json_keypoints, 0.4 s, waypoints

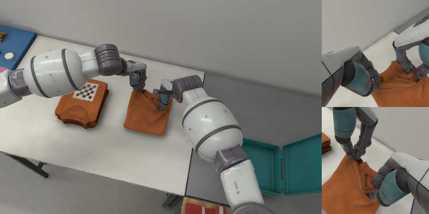R 811 -354 99, -22 16 -96, 97 17 -20, 3, tips 22 46 153, 29 69 154, 6 70 154. L 853 -246 126, -20 -15 -97, -94 31 15, 0, tips 21 -51 153, 29 -64 154, 6 -66 154. Base. Camera 311 -360 986, 48 1 -88, 15 -99 7
{"right": {"points": [837.6, -373.1, 214.7, 799.8, -356.1, 101.5, 821.9, -352.2, 97.0], "thumb": [21.6, 45.9, 152.6], "index": [28.6, 68.7, 154.0], "middle": [6.5, 69.6, 153.8]}, "left": {"points": [877.5, -228.6, 242.6, 843.7, -243.0, 127.9, 862.5, -249.2, 124.9], "thumb": [20.7, -51.2, 152.6], "index": [29.5, -64.2, 153.5], "middle": [5.7, -66.0, 154.1]}, "base": [0.0, 0.0, 0.000]}

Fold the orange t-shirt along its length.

{"right": {"points": [808.9, -369.2, 235.0, 770.2, -352.9, 122.1, 789.4, -349.4, 117.8], "thumb": [23.9, 68.8, 143.5], "index": [28.7, 52.7, 147.3], "middle": [6.3, 62.8, 151.0]}, "left": {"points": [835.8, -225.2, 274.5, 805.3, -240.3, 159.0, 824.7, -246.5, 156.5], "thumb": [22.8, -62.6, 149.1], "index": [29.5, -58.0, 151.1], "middle": [6.0, -62.0, 152.1]}, "base": [0.5, -0.1, 0.001]}
